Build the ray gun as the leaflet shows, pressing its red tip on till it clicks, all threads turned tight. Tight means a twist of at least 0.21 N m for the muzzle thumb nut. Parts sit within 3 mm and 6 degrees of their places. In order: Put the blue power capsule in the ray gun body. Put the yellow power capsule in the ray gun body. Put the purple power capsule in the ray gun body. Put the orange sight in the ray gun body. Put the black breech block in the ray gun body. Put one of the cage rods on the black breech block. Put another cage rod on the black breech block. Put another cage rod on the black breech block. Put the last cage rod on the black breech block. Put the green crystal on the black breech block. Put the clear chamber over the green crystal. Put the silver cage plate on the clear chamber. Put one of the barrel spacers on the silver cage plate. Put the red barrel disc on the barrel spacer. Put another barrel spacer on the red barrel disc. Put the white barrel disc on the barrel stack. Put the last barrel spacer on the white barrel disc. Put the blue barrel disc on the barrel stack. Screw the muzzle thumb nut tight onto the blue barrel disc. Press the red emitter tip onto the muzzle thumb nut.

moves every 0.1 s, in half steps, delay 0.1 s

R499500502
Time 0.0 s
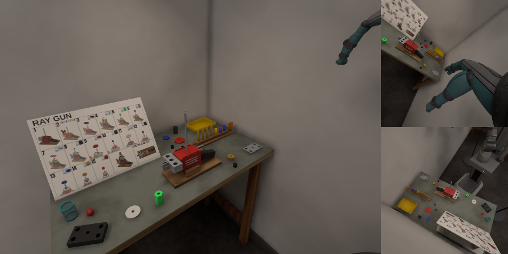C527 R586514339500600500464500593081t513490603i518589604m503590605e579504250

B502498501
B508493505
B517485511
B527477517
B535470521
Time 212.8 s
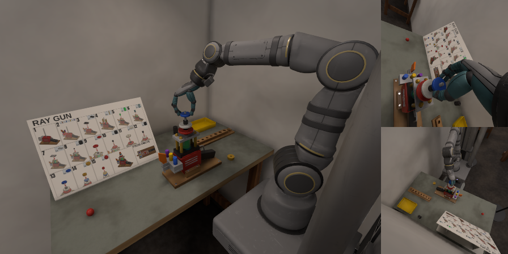C527 R493560396501600500403501522032t512514605i520558605m506559605e578516342

R499514502
R501514503
R501514503
R502514501
R500514500
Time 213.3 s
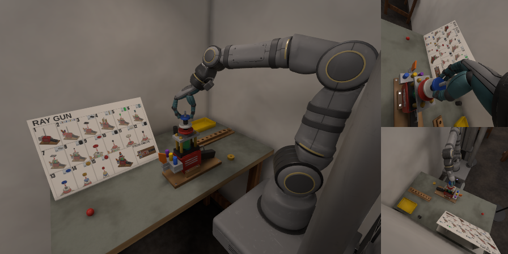C527 R493563396501600500403501522032t512514605i520558605m506559605e577516342

R500510500
R499506502
Rt501508499
hold
hold
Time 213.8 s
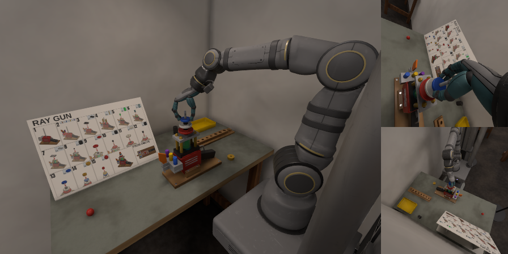C527 R493565396501600500403501522032t513514605i520558605m506559605e578516342

Rt501505500i500498500m500498500
Rt500501500i500499500m500499500
Rt500499500i500501500m500501500
R501496503t500498500i500502500m500502500
R502478505t500498500i500503500m500502500
R506462516500496500500t500497500i500503500m500503500
R525472554500486500500t500493500i500509500m500509500
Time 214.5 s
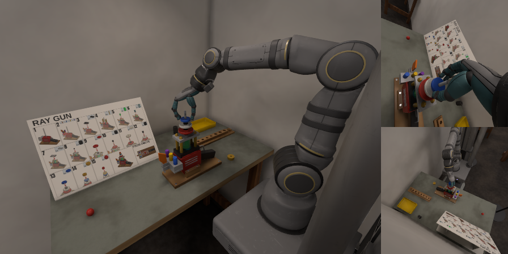C527 R493563397501600500403501522037t513512605i520561606m506562606e578516342

R549500595500474500500t500494500i500510500m500509500
R577536622500462500500t500497500
R598562622500456500500
R620580601502452501500
R634590574502452501500
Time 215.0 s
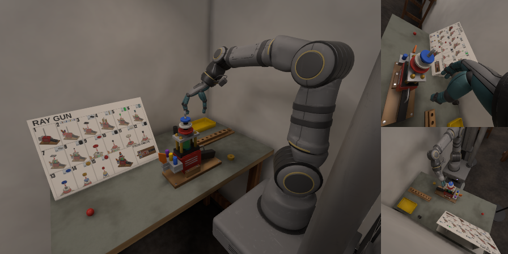C527 R505567415501600499400501502052t513507605i521571606m506571606e568515347

R641600542502454501500
R637612515500456500500
R625626492500462500500e468512541
R612638478500468500500e466516544
R589650475500476500500
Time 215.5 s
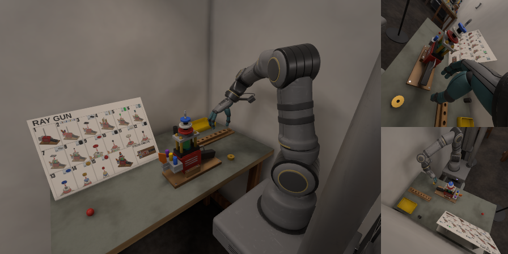C527 R532589421500600500404500472052t513507605i520571606m506571606e558517356

R567654476500482500500
R542636483
R524606489501494498500
R510564496
R505532498
